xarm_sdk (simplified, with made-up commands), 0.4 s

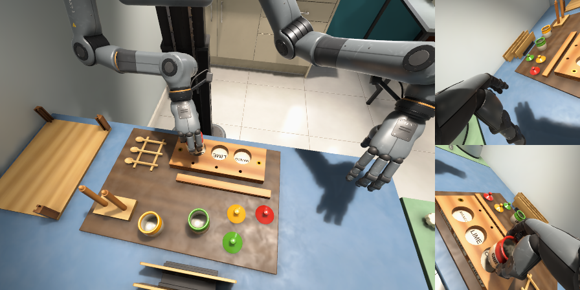R 417 94 100, 0 -1 -100, 97 24 0, 51, tips 17 13 124, 27 81 125, 6 79 125, -13 42 57. L 523 528 189, 0 1 -100, -87 49 0, 96, tips 17 13 122, 29 -106 123, 6 -107 125, -18 -107 121. Base. Camera 785 184 631, -55 -2 -83, -4 100 0
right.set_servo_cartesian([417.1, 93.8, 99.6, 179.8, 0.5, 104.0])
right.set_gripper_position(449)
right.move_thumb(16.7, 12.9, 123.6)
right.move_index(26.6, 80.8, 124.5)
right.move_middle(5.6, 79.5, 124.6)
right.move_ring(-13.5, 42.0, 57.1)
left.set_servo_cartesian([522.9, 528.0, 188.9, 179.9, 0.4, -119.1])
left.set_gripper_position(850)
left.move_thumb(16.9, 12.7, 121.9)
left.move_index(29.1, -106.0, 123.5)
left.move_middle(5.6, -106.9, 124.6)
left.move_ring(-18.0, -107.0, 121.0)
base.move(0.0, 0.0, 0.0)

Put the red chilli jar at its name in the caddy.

right.set_servo_cartesian([413.6, 101.0, 89.1, 179.8, 0.1, 105.4])
right.set_gripper_position(316)
right.move_thumb(17.8, 23.2, 122.6)
right.move_index(25.7, 74.4, 123.9)
right.move_middle(5.6, 74.1, 123.0)
right.move_ring(-13.2, 41.2, 57.6)
left.set_servo_cartesian([522.8, 527.5, 189.0, 179.9, 0.4, -119.1])
